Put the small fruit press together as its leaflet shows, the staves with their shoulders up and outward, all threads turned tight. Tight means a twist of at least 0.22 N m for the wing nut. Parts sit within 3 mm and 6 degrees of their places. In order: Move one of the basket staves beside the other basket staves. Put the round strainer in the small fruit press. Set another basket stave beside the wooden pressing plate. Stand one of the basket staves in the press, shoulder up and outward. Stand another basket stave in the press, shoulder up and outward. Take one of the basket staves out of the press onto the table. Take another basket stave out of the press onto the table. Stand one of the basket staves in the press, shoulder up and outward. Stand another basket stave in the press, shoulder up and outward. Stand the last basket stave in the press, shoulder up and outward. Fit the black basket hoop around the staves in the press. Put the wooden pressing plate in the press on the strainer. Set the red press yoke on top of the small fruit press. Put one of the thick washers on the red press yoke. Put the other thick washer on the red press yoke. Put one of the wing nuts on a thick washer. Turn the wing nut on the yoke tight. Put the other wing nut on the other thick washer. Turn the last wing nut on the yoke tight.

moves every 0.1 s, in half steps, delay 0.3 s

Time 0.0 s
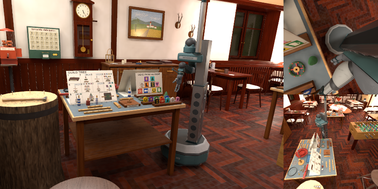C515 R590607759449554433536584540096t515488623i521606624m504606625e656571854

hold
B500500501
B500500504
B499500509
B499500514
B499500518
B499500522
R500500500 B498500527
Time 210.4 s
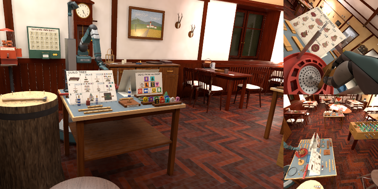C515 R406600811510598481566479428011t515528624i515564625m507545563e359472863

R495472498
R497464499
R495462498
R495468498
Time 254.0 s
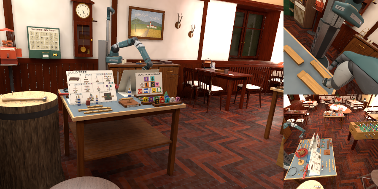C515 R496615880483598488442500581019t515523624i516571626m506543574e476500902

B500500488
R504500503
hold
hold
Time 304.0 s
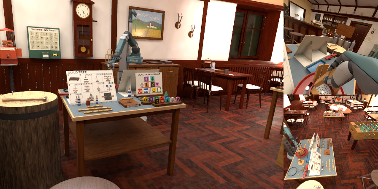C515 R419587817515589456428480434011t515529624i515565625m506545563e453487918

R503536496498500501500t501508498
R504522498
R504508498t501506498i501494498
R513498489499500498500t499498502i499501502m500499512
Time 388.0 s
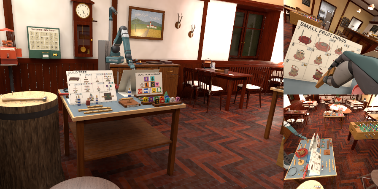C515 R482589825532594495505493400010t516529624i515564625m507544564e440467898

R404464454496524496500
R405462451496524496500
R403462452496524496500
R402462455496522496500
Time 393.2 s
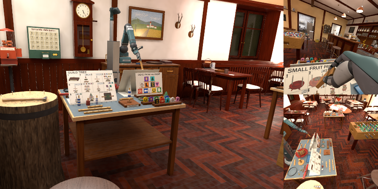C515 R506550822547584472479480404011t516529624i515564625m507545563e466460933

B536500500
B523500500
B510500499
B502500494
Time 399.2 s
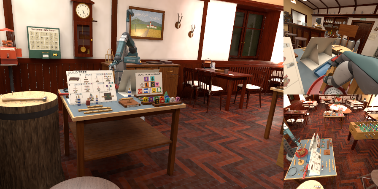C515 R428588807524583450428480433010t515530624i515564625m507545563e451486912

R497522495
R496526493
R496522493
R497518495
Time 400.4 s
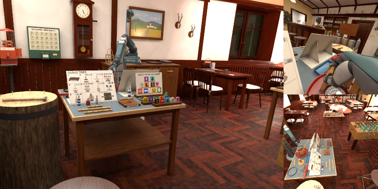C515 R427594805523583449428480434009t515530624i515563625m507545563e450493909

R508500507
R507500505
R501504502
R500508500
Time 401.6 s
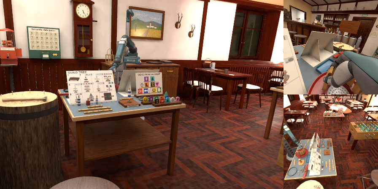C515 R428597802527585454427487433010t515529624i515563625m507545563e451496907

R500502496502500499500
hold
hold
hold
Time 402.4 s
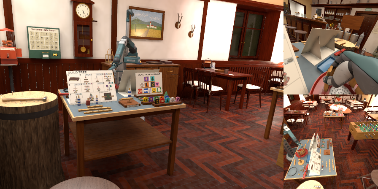C515 R428598799529586459427492433011t515529624i515564625m507545563e451498906

R498502496t500505499i500495499
Rt500499500i500501500
Rt500497500i500503500
R498502501t500496500i500506500
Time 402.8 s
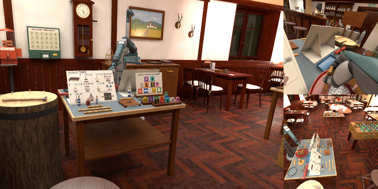C515 R428598798530589465427498432011t515528625i515564625m507545563e450500905

Rt500496499i500508500m500499505
R499502498i499510500m499499506
Ri499511500m499500506
Rt500501500i498512500m499501505
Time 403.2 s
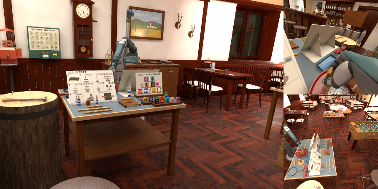C515 R427598798530589465427498432016t515524625i516564625m507545563e450500906

R496502496501502497500i498512500m500501506
Ri497512501m500501506
Ri497513501m500501507
Ri496513501m500501506
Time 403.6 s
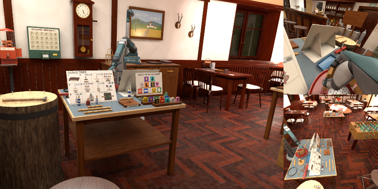C515 R428598799530589465427498432018t515522624i517566624m506544569e450500905

Ri496513501m499501507
Rm499502506
R495498494t500501500i497507500m499502502
R499486494i497505500
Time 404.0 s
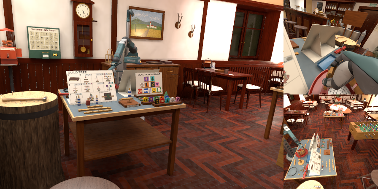C515 R428598799530589466427498432017t515523624i517568625m507542574e450500906

R505468493t500499500i496506500m499503500
R517452494501498497500t500499500
R536452500504492503500m500500499
R562480512504482509500i501498500
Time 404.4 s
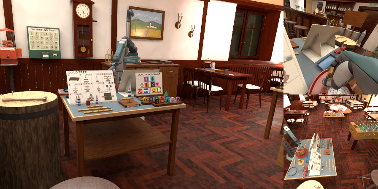C515 R428597799530589465427498432017t515524624i516569625m506543576e450498906

R584514521507474514500i501496500m500499498
R591532526508468516500
R589534527508468516500
R587532531508468516500
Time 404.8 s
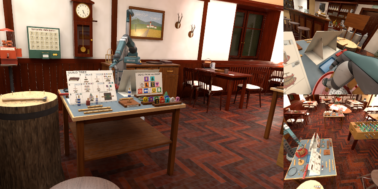C515 R436590800529591470433497426021t515523624i514574626m506544575e455491908

R584534534508468516500
R583536537506468517500
R581534538506468517500
R578532540506468517500
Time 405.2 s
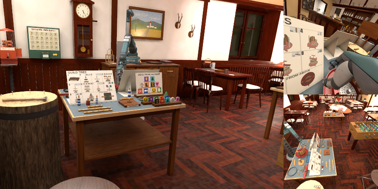C515 R455598808523596482454494412019t515523624i515571626m506543574e463489908

R577534542505468515500
R577534542505468515500
R575534543503468516500
R570534546503468516500
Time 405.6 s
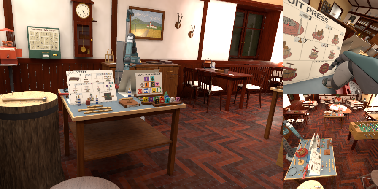C515 R471605817513599490477493403019t515523624i515571626m506543574e470488907

R569534549503468516500
R567534550503468516500
R565534550503468516500
R561534552503468516500
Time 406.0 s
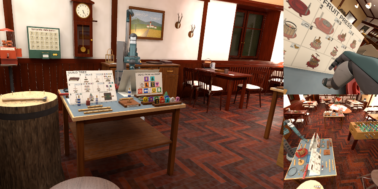C515 R485613827503600494502494400019t515523624i515571626m506543574e478489907

R557532552501468515500
R546528544502474513500
R535520534500480509500
R525514523501486506500
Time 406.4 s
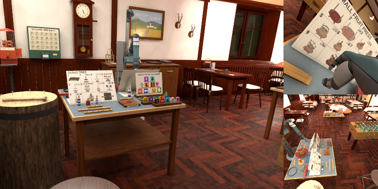C515 R497620838492600495527497404019t515523624i515571626m506543574e485490908

R516508514502492504500
R511504508501496502500
hold
hold
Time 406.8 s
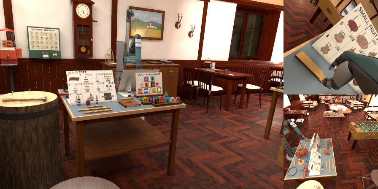C515 R503624845486599494540500408019t515523624i515571626m506543574e489491908

R501500502500500500500
hold
R500500500
R499504498
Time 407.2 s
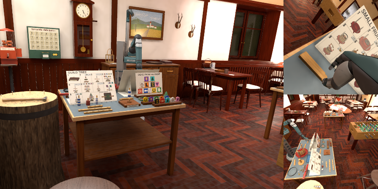C515 R504625846486599494541500409019t515523624i515571626m506543574e489491908

R499520498
R499534498
R499540498
R499536498
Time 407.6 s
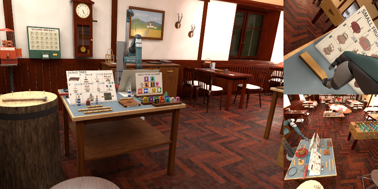C515 R504625846486599493541500409019t515523624i515571626m506543574e489493907

R499522498
hold
hold
Rt500504500i500494500
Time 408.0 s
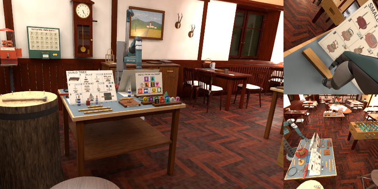C515 R504633845485599494541500409019t515523624i515571626m506543574e490499905

hold
Rt500504500i500493499
Rt500504500i501492499
Rt500504500
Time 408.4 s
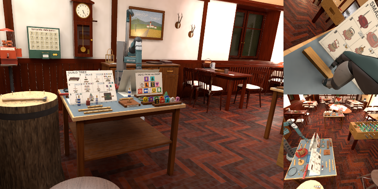C515 R504633845486599493541500409017t515524624i515569626m506543574e490499905

Rt500501499i500497499
R500500500t500502499m500500498
R501492502
R503482501m500500497
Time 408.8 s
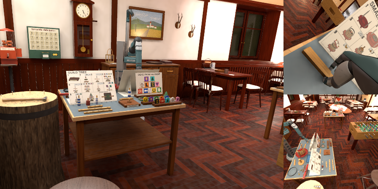C515 R504633845486599493541500409012t515527625i515565626m506543574e490499905

R505468502
R511456504
R517450507501500497500
R521450510503500496500
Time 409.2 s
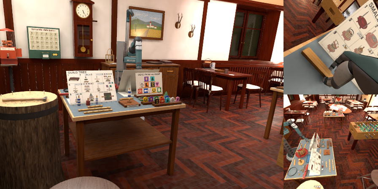C515 R504631845486599493541500409013t515526624i515564625m506544572e490495906

R526452512503500496500
R533456513503500496500
R538462515502500495500
R542466517504500494500
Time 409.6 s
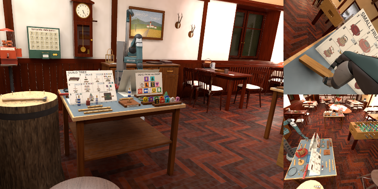C515 R508620847487599494541500409013t515526624i515564625m506543571e491486911

R546470520504500494500
R547476519504500494500
R551482522504500494500
R551488522503500492500
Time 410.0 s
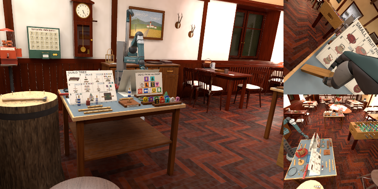C515 R516612851491600496541500409013t515526624i515564625m506543571e494480916

R551496522503500492500
R551500522503500492500
R543504519504500494500
R531504514503500496500
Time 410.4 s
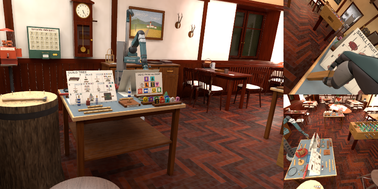C515 R527609855497600498541500409013t515526624i515564625m506543571e499478919

R517504507
hold
hold
hold
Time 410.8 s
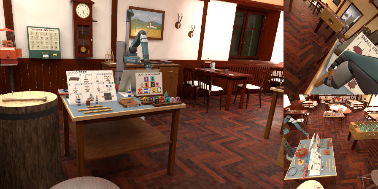C515 R534609859501600500541500409013t515526624i515564625m506544570e502478920

R487500495
R472498489499500503500
R466498486498500505500
R463498485498500505500
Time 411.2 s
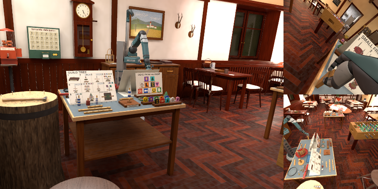C515 R535609859501600500541500409013t515526624i515564625m506544570e502478920

R463502485498500505500
R463504485498500505500
R463506485496500506500
R465510484
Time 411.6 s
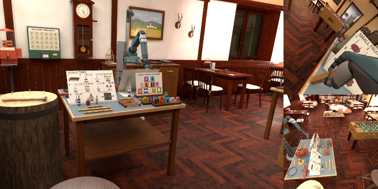C515 R527609856497600499541500409013t515526624i515564625m506543571e498478919

R466514486498500505500
R466516486498500505500
R467518487498500505500
R470520488497500504500
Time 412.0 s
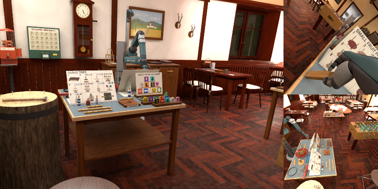C515 R520610852493600497541500409013t515526624i515564625m506543571e495480916

R471524487497500504500
R471526487497500504500
R472528489497500504500
R475530490497500504500
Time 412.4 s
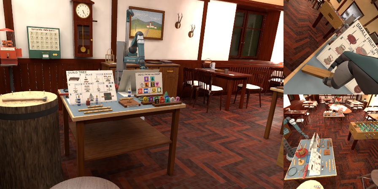C515 R513615849490599496541500409013t515526624i515564625m506543571e492483913

R479532493499500503500
R481534494499500503500
R485534492499500503500
R486536494499500503500
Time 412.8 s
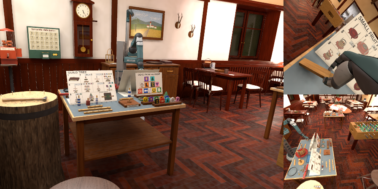C515 R508621847487599494541500409013t515526624i515564625m506543571e491489909

R489538496
R492536497
R496522500
hold
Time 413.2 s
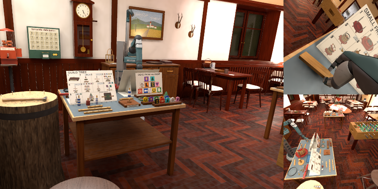C515 R505629845486599494541500409013t515526624i515564625m506543571e490496906

hold
R500500500
Rt501502500i500499500
Rt500501500
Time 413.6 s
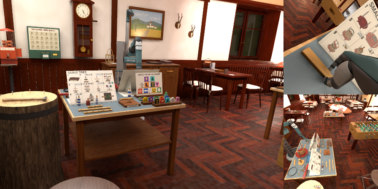C515 R504633845485599494541500409013t515526624i515564625m506543571e490498905

Rt500499500i500501500
Rt500497500i500503500
Rt500497500
hold
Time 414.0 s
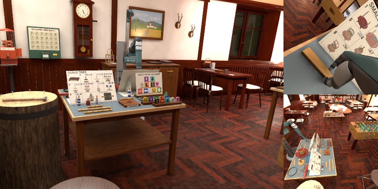C515 R504633845485599494541500409013t515526624i515565625m506543571e490498905

Ri500503500m500500502
hold
Rm500500502
Ri500501500m500500502
